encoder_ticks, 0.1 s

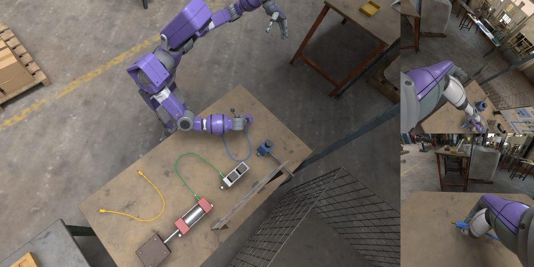R joints 66 6 -40 64 64 -70 -13, 533 76 52, -32 26 -91, 64 77 0, 3, tips 15 34 124, 16 59 126, 6 44 66, -10 41 57. L joints 83 73 -8 103 89 -91 94, 466 351 514, 43 -78 -45, -73 -60 33, 96, tips 15 12 123, 21 -106 124, 4 -106 125, -13 -107 122. Torso joints 480. Base. Camera 628 -703 1404, -17 36 -92, 83 56 6
2802,2117,1590,2782,2778,1254,1903,3,15,34,124,16,59,126,6,44,66,-10,41,57,2998,2880,1951,3219,3057,1016,3119,96,15,12,123,21,-106,124,4,-106,125,-13,-107,122,480,0,0,2048

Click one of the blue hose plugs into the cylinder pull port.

2805,2118,1591,2785,2779,1249,1907,0,17,51,118,18,40,119,6,44,64,-10,41,57,2998,2879,1951,3219,3057,1016,3120,96,15,12,123,21,-106,124,4,-106,125,-13,-107,122,480,0,0,2048
